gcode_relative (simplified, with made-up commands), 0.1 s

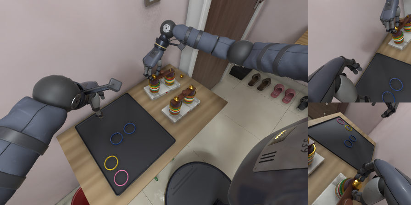R 623 -112 134, 0 0 -100, -1 100 0, 28, tips 15 26 124, 24 68 125, 6 68 125, -10 40 65, -22 40 58. L 540 199 252, 0 0 -100, -90 43 0, 64, tips 15 -7 124, 24 -86 126, 6 -86 126, -10 -40 66, -21 -38 59. Base. Camera 209 222 645, 45 -35 -82, -65 -76 -3

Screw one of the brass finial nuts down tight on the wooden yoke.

T1 G91 G1 X0.2 Y-0.3 Z-0.3 A-0.1 B0.0 C5.7 S27.6
T2 G91 G1 X0.0 Y0.0 Z0.0 A0.0 B0.0 C0.0 S64.2
